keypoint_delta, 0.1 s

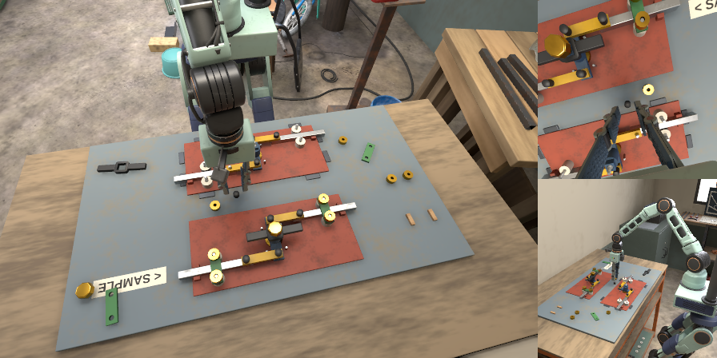R -68 545 317, 0 100 0, -98 0 -21, 33. Base. Camera 615, 2 85 52, 100 -2 0

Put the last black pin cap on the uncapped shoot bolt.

R499526500500500502500500502 B500500500
